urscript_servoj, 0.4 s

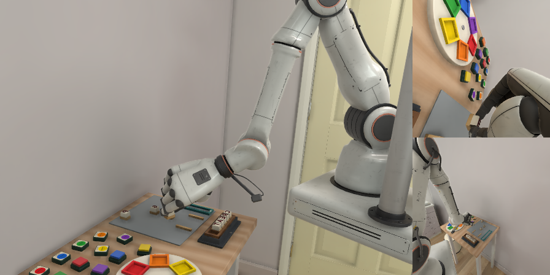R joints -49 25 141 18 -50 -48, 441 370 880, 71 -2 -70, 3 100 0, 5, tips 21 48 177, 22 85 178, 10 64 89, -14 60 80, -31 59 73. Torso joints 578. Base. Camera -256 968 1326, 67 -70 -24, -71 -70 6
servoj([-0.8546, 0.4406, 2.4681, 0.3127, -0.8645, -0.8337])
rq_move(245)
set_thumb([0.021, 0.048, 0.177])
set_index([0.022, 0.085, 0.178])
set_middle([0.010, 0.064, 0.089])
set_ring([-0.014, 0.060, 0.080])
set_little([-0.031, 0.059, 0.073])
set_torso([0.578])
set_base([0.000, 0.000, 0.0000])

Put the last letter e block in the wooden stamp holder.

servoj([-0.6457, 0.4166, 2.5024, -0.3038, -0.9040, -0.6518])
rq_move(255)
set_thumb([0.022, 0.056, 0.174])
set_index([0.023, 0.078, 0.176])
set_ring([-0.015, 0.060, 0.080])
set_little([-0.030, 0.059, 0.073])
set_base([0.000, 0.000, 0.0001])
